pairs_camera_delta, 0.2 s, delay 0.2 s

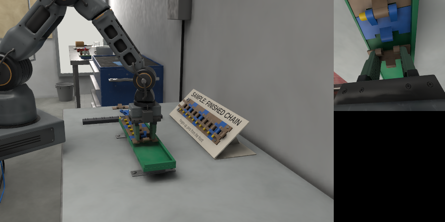R -73 78 1028, -3 96 29, 95 -6 29, 41. Base. Camera 459, 2 -96 -29

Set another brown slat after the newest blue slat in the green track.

position x=+1 y=+8 z=+8 rotation rx=+0.0 ry=-0.2 rz=-0.1 grip=-10 | base forward=+0 left=+0 turn_left=+0.0
